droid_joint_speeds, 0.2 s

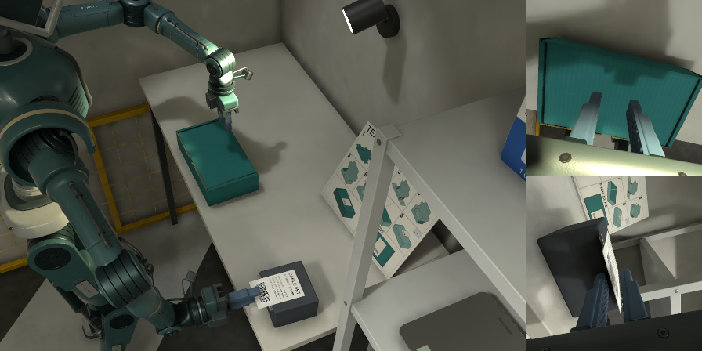R joints 43 73 -120 90 -73 -81 75, 387 -486 896, 99 -10 1, -1 -1 100, 16. L joints 85 12 -98 75 87 -80 65, 507 19 978, 1 0 -100, 2 -100 0, 30. Torso joints 493. Base. Camera 124 -1141 2072, 27 62 -73, 92 -40 0

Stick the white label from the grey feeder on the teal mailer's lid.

[-0.01, 0.00, 0.00, 0.00, 0.00, -0.01, 0.00, 0.89, 0.00, 0.00, 0.00, 0.00, 0.00, 0.00, 0.00, 0.72, 0.000, 0.000, 0.000, 0.00]
